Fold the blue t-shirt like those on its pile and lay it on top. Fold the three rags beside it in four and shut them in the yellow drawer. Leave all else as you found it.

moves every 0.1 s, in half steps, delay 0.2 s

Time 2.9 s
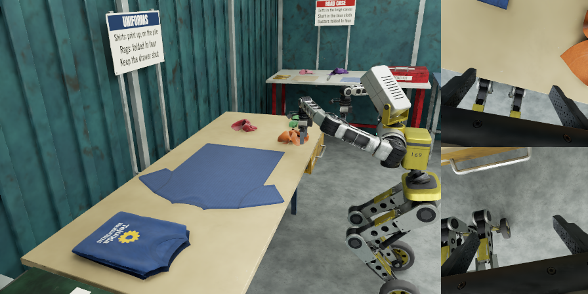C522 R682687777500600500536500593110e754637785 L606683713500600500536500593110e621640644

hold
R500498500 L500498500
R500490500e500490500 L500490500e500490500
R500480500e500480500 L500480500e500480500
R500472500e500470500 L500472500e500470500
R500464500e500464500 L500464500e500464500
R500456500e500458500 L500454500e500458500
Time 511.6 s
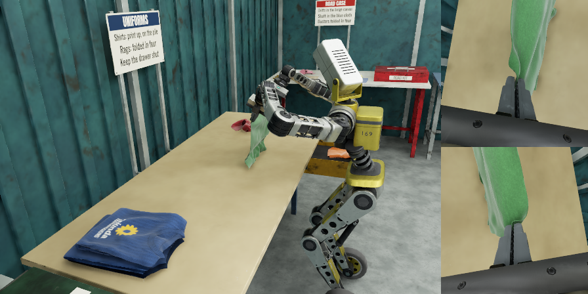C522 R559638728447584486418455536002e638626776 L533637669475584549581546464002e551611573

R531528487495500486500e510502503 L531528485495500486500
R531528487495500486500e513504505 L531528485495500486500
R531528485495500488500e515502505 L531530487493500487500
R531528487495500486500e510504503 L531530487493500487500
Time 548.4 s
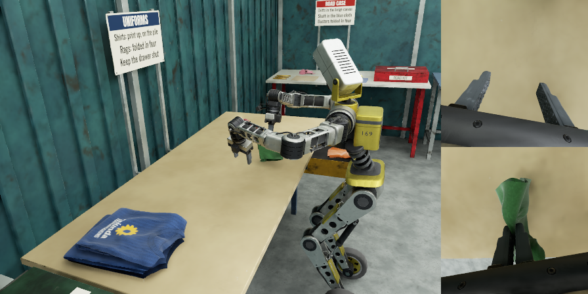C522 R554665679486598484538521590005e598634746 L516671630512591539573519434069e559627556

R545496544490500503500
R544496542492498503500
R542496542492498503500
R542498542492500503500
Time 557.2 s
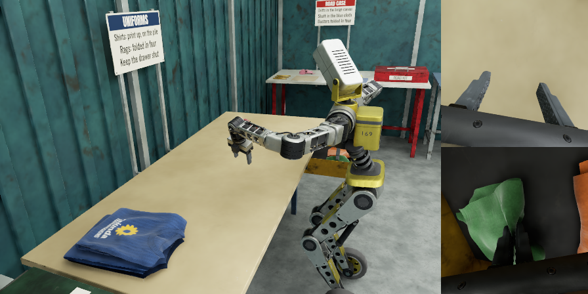C522 R670736756483590461537543583005e714626757 L516671630512591539573519434069e559628556

hold
R502500504506500495504
R503502506511500493513
R503502506515500492500
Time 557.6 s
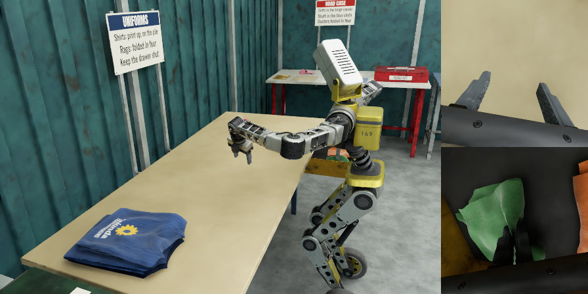C522 R671736756484592463537540584008e714625757 L516671630512591539573519434069e559628556

R503502508516500494517
R503500514516500494500
R506500516515500492517
R508498517517500492500
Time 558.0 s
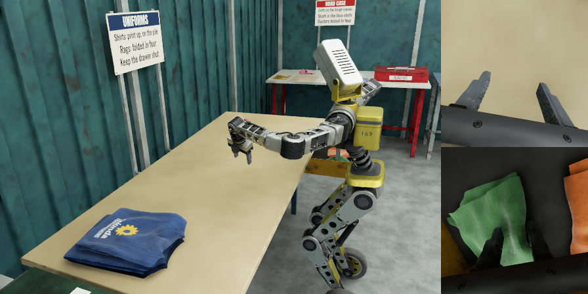C522 R671736758489596474539529587035e713623758 L516671630512591539573519434069e559628556

R508496517517500492500
R506490516514500495500
R505480510508500497500
R502468504502500500500
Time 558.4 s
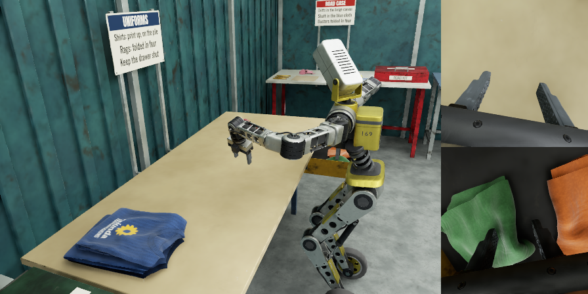C522 R673735761494599485540516590052e713620758 L516671630512591539573519434069e559628556

R500458498496500502503e523484470
R498454496492500503500e525484467
R498454496490500503509
R501456492488500505500
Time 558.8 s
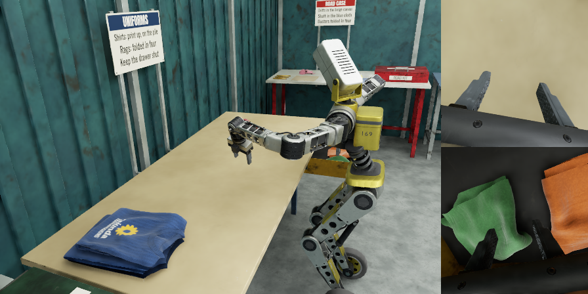C522 R673727762493598484540518590055e718616752 L516671630512591539573519434069e559628556

R505456485484500506509
R504454483485500508500
R505454485485500508509
R507454485485500508500
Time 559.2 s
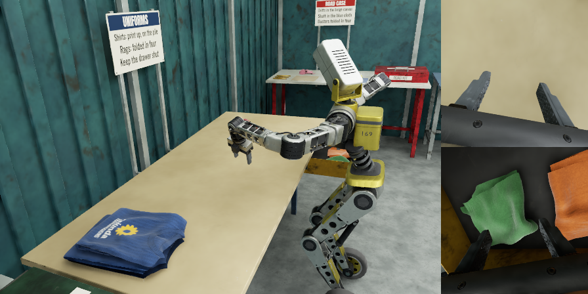C522 R673717759489596474539528588072e721613745 L516671630512591539573519434069e559628556

R507456485485500508509
R507454485484500506500
R505458485486500505500
R503474492490500503500
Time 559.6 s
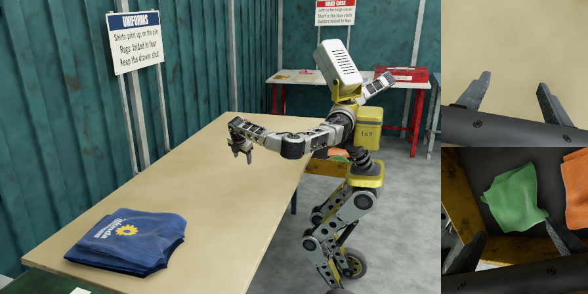C522 R675707756484592463537540584090e724610739 L516671630512591539573519434069e559628556

hold
R500500500
hold
R500500498500502500500
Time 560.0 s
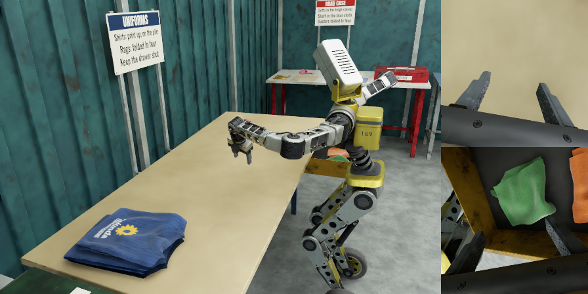C522 R675704755483590460537544582090e725610737 L516671630512591539573519434069e559628556

R500502496497512494500e500502500
R499502494495524488503
R497502492492530485500
R497502492490530485500
R497502494490530485500
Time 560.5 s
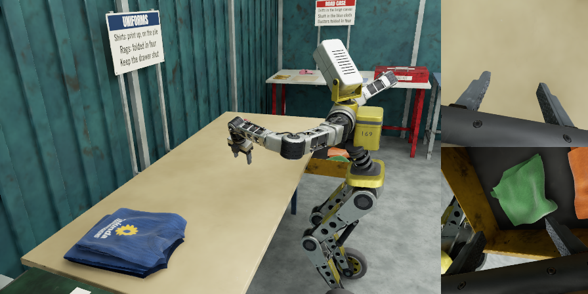C522 R675704754483590459549544576093e724609738 L516671630512591539573519434069e559628556

R497502494492530485500
R497502492493530487500
R497502492493530487504
R497502494492530485500
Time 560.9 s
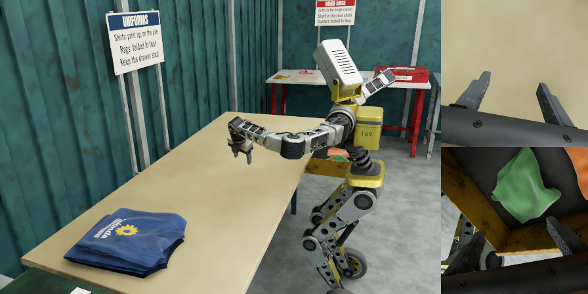C522 R674704752484589457569541559093e723607740 L516671630512591539573519434069e559628556

R497502494490530485500
R497502492491532487500
R497502492493530487500
R497502492492530485500
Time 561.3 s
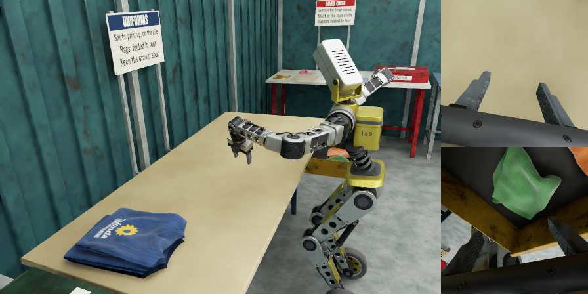C522 R674705751483588455585536539097e721605741 L516671630512591539573519434069e559628556

R495502492492530485503e495498507
R495502492493530487500
R497502492493530487500
R497502492490530485500
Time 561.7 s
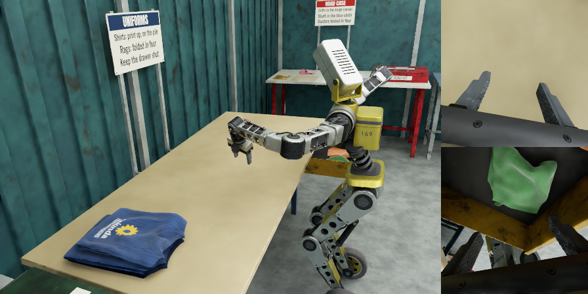C522 R673705749482587454595528516100e720604743 L516671630512591539573519434069e559628556

R497502494490530485503
R497502494493530487500
R497502492493530487500
R497502492492530485500
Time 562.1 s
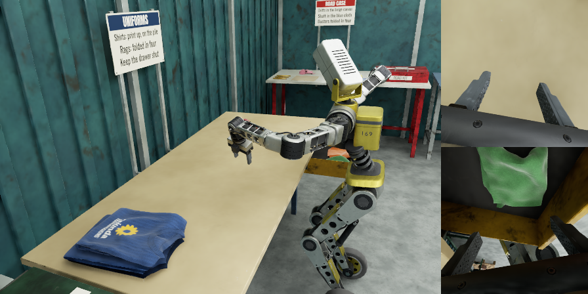C522 R672706748481586453598517493103e718602744 L516671630512591539573519434069e559628556

R495502494490530485500
R495502492491530487500
R497502494493528487503
R500500496495518492500
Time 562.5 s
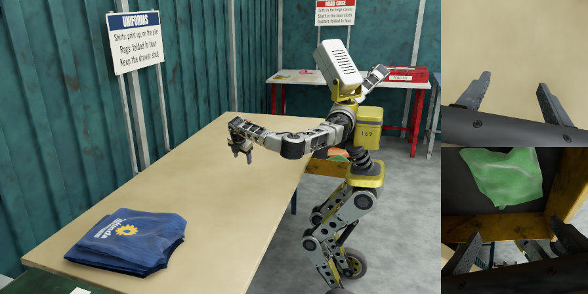C522 R671706746480585452595506470103e716601746 L516671630512591539573519434069e559628556

hold
R500500500
hold
hold
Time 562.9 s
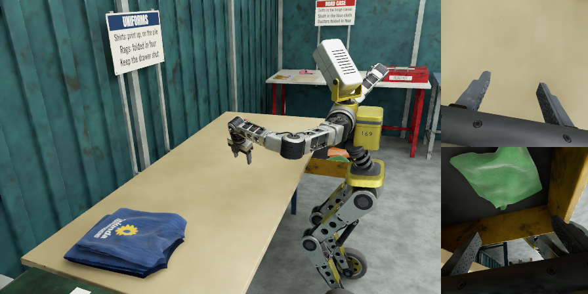C522 R671706745478585452591500459106e716601746 L516671630512591539573519434069e559628556

hold
R500504504506488501494
R501508508511478505489
R501510508513474505500
R501510508513474505495
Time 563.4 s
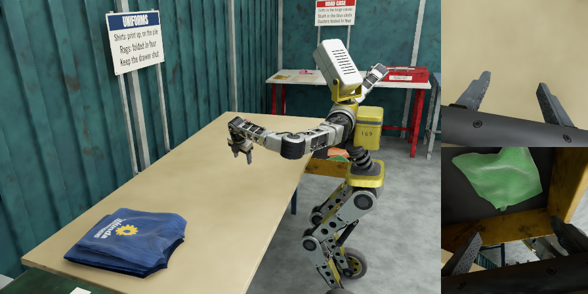C522 R671707746481586453594503467095e715601747 L516671630512591539573519434069e559628556

R501510508511474507500
R501510508511474507495
R501510510513474507500
R499508508513474505495
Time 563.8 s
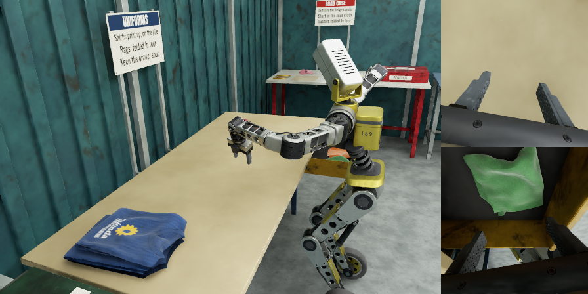C522 R671709748485589458599510487085e715602748 L516671630512591539573519434069e559628556

R499508508513474505500
R501508510511474507495
R501510510511474507500e504508500
R501510508513474505495
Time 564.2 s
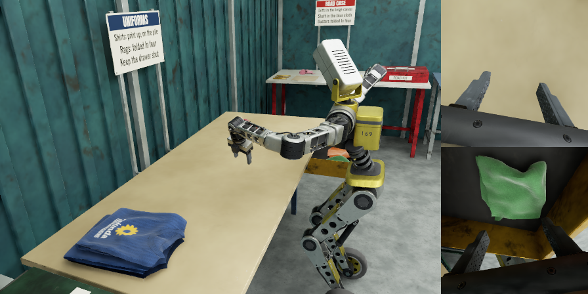C522 R671711750489592463599515507075e714602749 L516671630512591539573519434069e559628556

R499508508513474505500
R499508510511476507495
R499510510511476507500
R499510510513474507494
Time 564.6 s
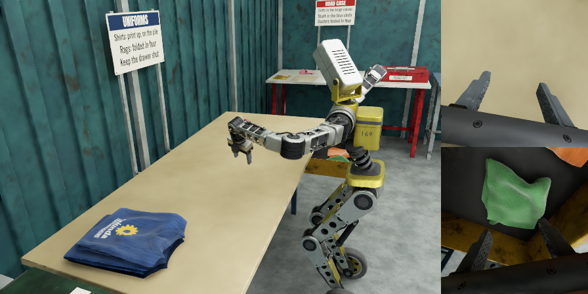C522 R671713752491595470595517527065e714603749 L516671630512591539573519434069e559628556

R501508508513474505500
R501508508513474505495
R499508510511474507500
R499510510511474507500
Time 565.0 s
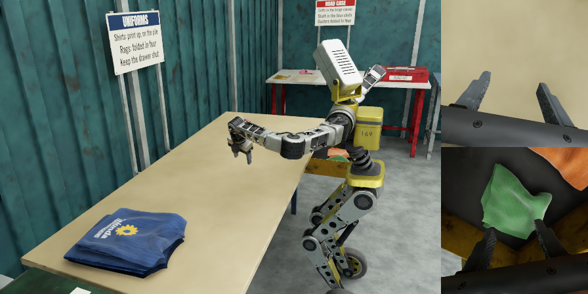C522 R671715754492597477587518547054e714603750 L516671630512591539573519434069e559628556

R499512508510474503500
R500516504508472501500
R500518504508470501500
R501518506508470499500
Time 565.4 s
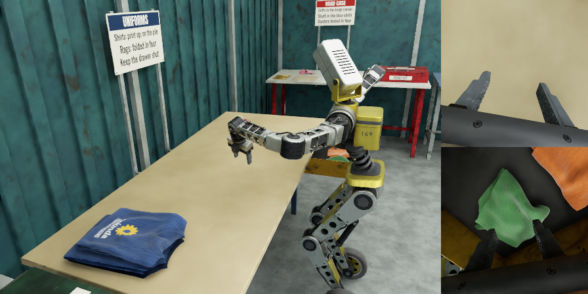C522 R671718756493598483574516565054e712604752 L516671630512591539573519434069e559628556

R499518506508472499500e495514515
R499518506508472501500
R501516506508472501500
R501516506508472499500
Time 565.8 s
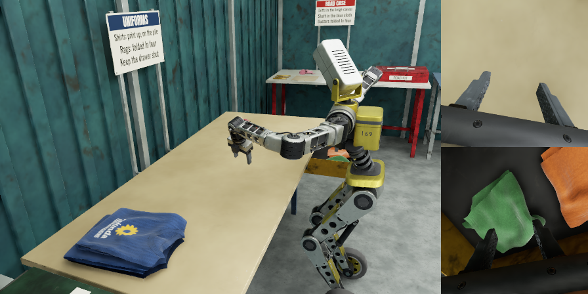C522 R671722757496599488558512580054e711606755 L516671630512591539573519434069e559627556

R499518506508470499500
R498518504508470499500
R501518506508472501500
R499518506506474501500
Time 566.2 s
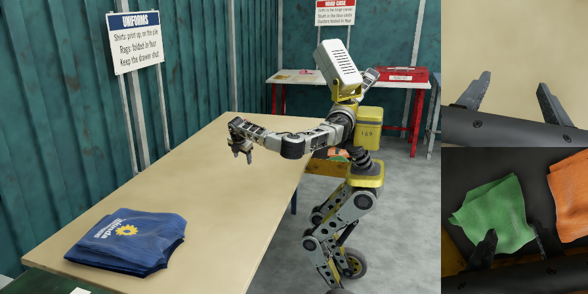C522 R671726758499600493539507592054e709609758 L516671630512591539573519434069e559627556

R500526504504484500500
R500536500502494500500
R500540500
R500536500
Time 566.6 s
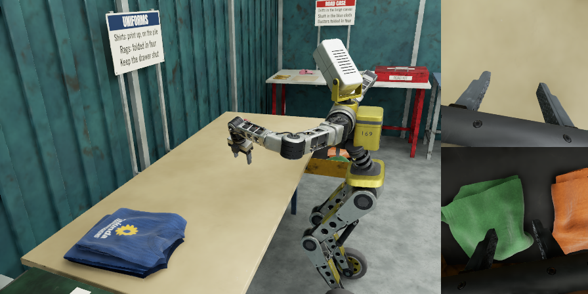C522 R671731759499600496527504596054e706613762 L516671630512591539573519434069e559627556

R500522500
hold
hold
R500500500
